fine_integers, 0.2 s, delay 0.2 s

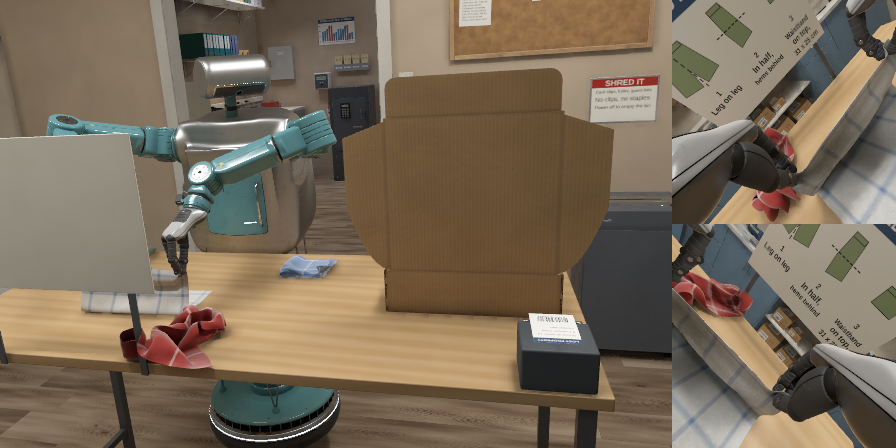R 600 -177 114, 10 0 -99, 98 16 10, 0, tips 14 43 122, 21 55 125, 4 55 124. L 592 66 114, 10 0 -100, -98 14 -10, 0, tips 13 -40 125, 20 -51 126, 5 -50 125. Base. Camera 1676 759 536, -93 -27 -27, -26 96 -7
60033,-17724,11386,19796,23349,1055,0,1388,4339,12237,2127,5484,12471,397,5470,12436,59183,6628,11353,-20059,23198,-1044,0,1338,-3992,12527,2039,-5081,12575,469,-4956,12518,0,0,0

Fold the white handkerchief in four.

57405,-17872,10168,19161,22666,2386,0,1602,4804,12082,2077,5021,12295,398,5471,12436,56219,6413,10154,-19352,22396,-2078,0,1597,-5413,12078,1982,-4239,12276,484,-4577,12330,-1,5,-1
